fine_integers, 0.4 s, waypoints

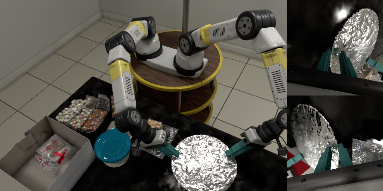R 630 333 25, -25 57 -79, 19 -77 -61, 21. L 512 531 25, 38 -50 -78, 59 -52 62, 25. Camera 1071 564 908, -54 -42 -73, -54 83 -8
62952,33327,2474,-24647,-3479,2381,2071,51184,53060,2511,22811,9660,2189,2472

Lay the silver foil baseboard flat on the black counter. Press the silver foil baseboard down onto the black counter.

62939,33050,2137,-26609,-4061,1377,2086,50901,53199,2006,24949,10227,1977,2091
